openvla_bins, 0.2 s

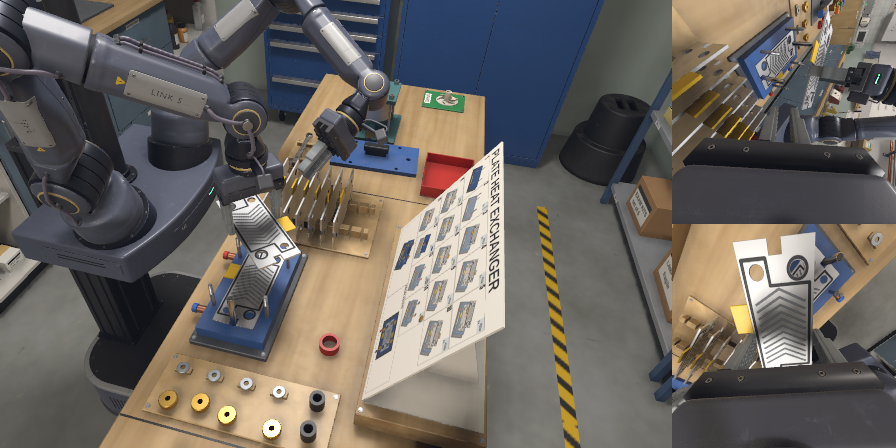R -153 -8 861, -5 74 67, -86 32 -41, 79. L -60 -112 969, -62 77 -12, -33 -40 -86, 16. Base. Camera 756, 4 -74 -67

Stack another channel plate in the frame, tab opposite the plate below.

126 143 127 126 165 160 161 136 132 135 148 174 132 37 128 128 128
